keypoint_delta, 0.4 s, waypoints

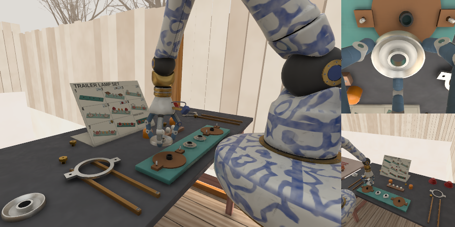R -24 234 599, 0 100 1, -90 0 -43, 74, tips 0 -45 146, 39 23 146, -40 23 146. Base. Camera 319, 1 23 97, 100 -3 0

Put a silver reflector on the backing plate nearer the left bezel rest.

R500500501486500493513500506t500508499i490494498m512494498 B498506500
